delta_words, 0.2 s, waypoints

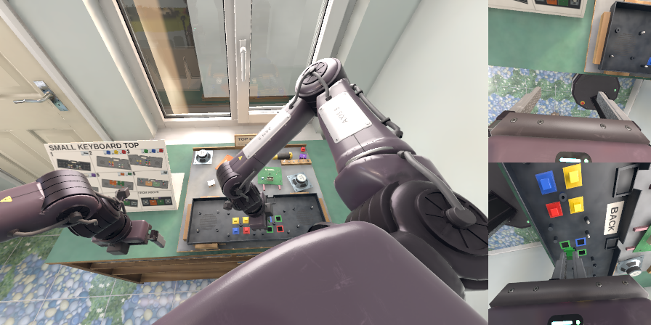R 82 645 250, 37 93 1, 5 -4 100, 11. L -295 559 147, 0 100 0, 100 0 5, 110. Base. Head -33 51. Camera 733, 0 78 63, 100 0 0

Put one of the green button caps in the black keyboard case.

R right 11 down 12 near 8 tipnear 2 ccw 6 tipright 2 close 3 L right 0 B500500500
